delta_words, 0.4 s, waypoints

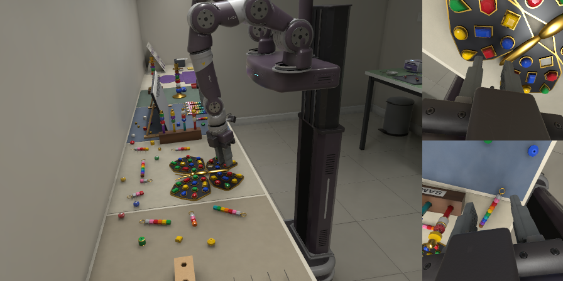R -41 449 1524, 1 100 0, 84 0 55, 50. L 20 535 1047, 14 99 3, -66 7 74, 29. Base. Camera 599, -2 40 92, 100 6 0

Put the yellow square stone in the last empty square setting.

R near 1 L left 40 up 10 near 103 tipnear 4 ccw 35 tipleft 3 B500500500
